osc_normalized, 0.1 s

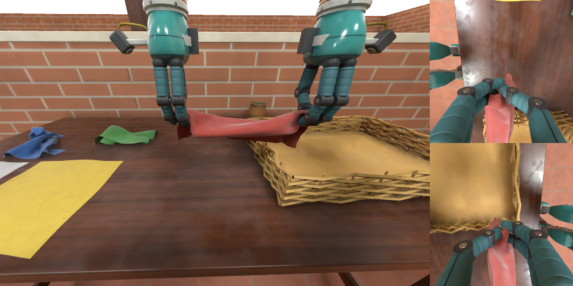R 458 -175 173, -2 0 -100, -100 -1 2, 0, tips 0 -6 143, 12 7 145, -12 7 146. L 458 66 173, -3 -1 -100, 100 1 -3, 0, tips 0 3 143, 12 -2 144, -12 -9 146. Base. Head 0 29. Camera 199 0 260, 88 0 -48, 0 -100 0

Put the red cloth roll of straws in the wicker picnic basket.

[0.000, 0.000, 0.000, 0.000, 0.000, 0.000, 1.00, 0.000, 0.000, 0.000, 0.000, 0.000, 0.000, 0.000, 0.000, 0.000, 0.000, 0.000, 0.000, 0.000, 0.000, 0.000, 1.00, 0.000, 0.000, 0.000, 0.000, 0.000, 0.000, 0.000, 0.000, 0.000, 0.000, -0.010, 0.000, 0.000, 0.000]
